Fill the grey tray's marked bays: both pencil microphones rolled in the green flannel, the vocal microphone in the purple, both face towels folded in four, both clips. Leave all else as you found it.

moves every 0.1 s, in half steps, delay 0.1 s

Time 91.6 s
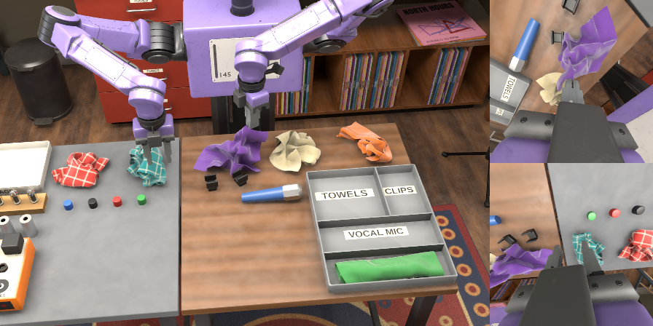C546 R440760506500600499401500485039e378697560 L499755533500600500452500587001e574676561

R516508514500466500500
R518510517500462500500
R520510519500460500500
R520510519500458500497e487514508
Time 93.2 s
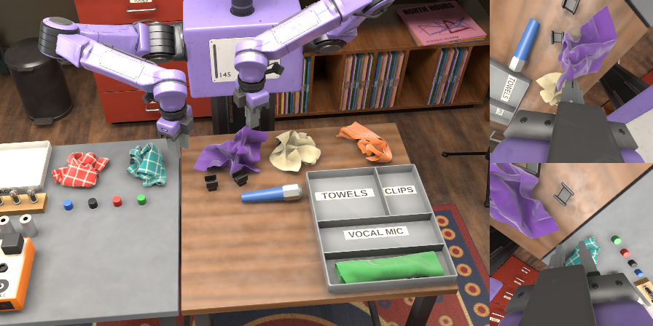C546 R451765520500600500455500411030e377702556 L499755533500600500452500587001e574676561

R516518512500458500500
R514520514500458500497
R515518512500456500500
R514520514500456500500
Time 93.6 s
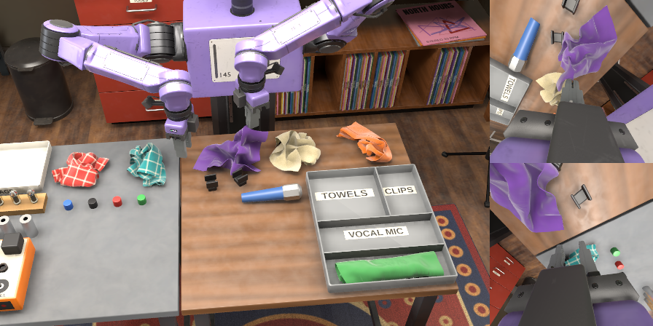C546 R454768523500600500481500402030e378703554 L499755533500600500452500587001e574676561

R515520512500456500500
R515520512500456500500e499512496
R515520512500458500500e497514495
R513520512500460500500
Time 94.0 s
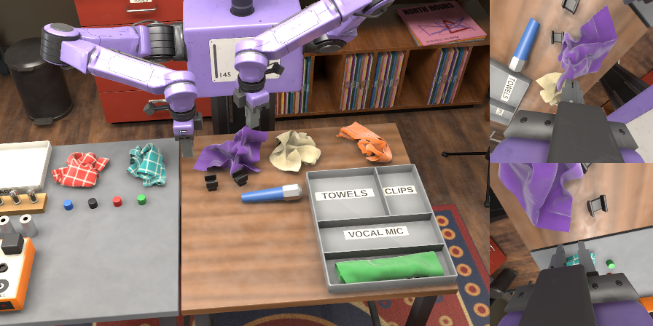C546 R456771525500600500504500400027e379704552 L499755533500600500452500587001e574676561

R513518512500462500500
R511518510500466500500
R511516508500468500500
R509516507502472500500
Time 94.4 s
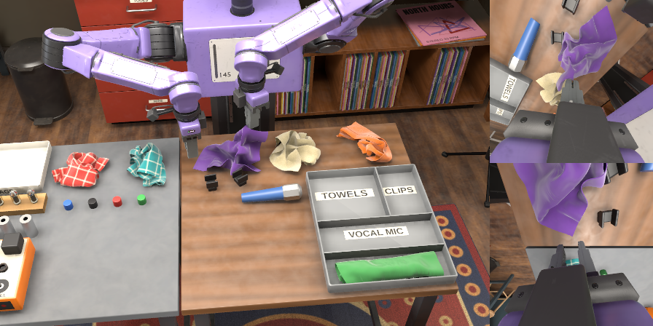C546 R458773527499600500527500404027e379706550 L499755533500600500452500587001e574676561

R509514505500476500500
R507512505500480500500
R506510503500486500500
R504508501500490500500
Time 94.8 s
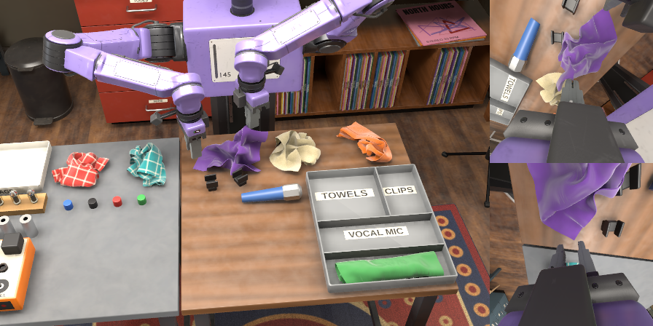C546 R459776529499600500542500409027e380707549 L499755533500600500452500587001e574676561

hold
hold
R500502498
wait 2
R501510496
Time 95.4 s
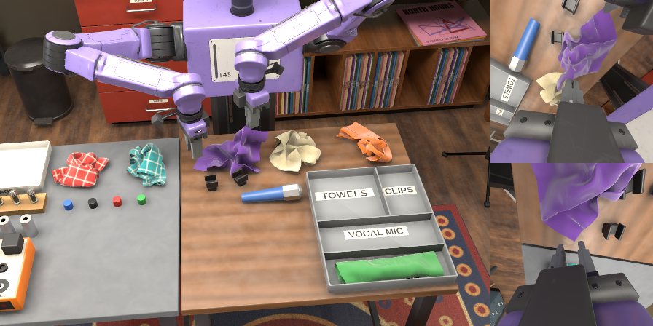C546 R459776529499600500545500411027e380707549 L499755533500600500452500587001e574676561

R503520496502498500497
R503534494
R503544492502498498500
R503550492500498498500e497524494
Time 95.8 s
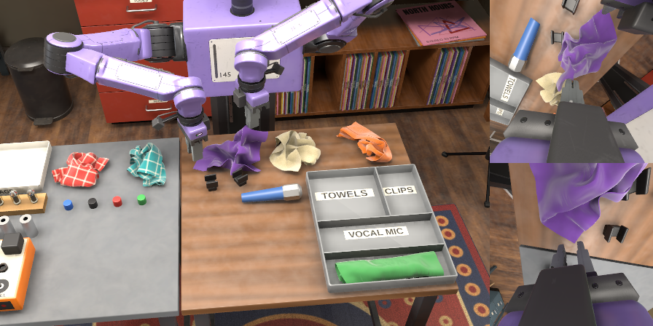C546 R460778529499600500546500411024e381708548 L499755533500600500452500587001e574676561

R503550492500496498500
R503544494
R503534494
R503522496
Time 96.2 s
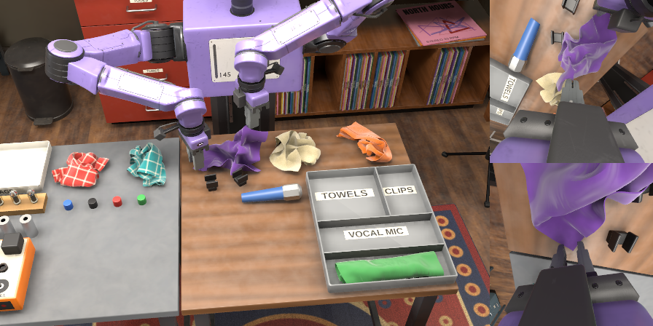C546 R460787528500600501547501412024e381712545 L499755533500600500452500587001e574676561

hold
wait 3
R500504498
R500506498
R500508498
